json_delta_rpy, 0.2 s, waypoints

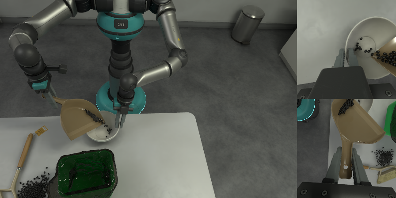R 473 -257 211, 7 14 -99, 100 3 7, 21. L 493 -20 57, 28 -18 -94, 1 -98 19, 9. Camera 993 -19 932, -58 13 -80, 10 99 9

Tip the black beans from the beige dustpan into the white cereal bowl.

{"right": {"position": {"x": -1.5, "y": 6.1, "z": 6.0}, "rotation": {"roll": -2.5, "pitch": 0.3, "yaw": -0.5}, "grip": 0.00}, "left": {"position": {"x": -0.2, "y": 0.0, "z": -0.1}, "rotation": {"roll": -0.1, "pitch": 0.4, "yaw": -0.1}, "grip": 0.00}}
